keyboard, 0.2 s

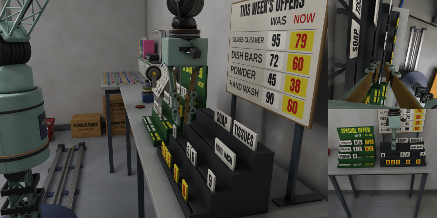R 58 244 799, -1 100 1, -98 0 -21, 20. Camera 1245, 0 26 96, 100 0 0

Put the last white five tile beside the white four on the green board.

> d8 f4 s39
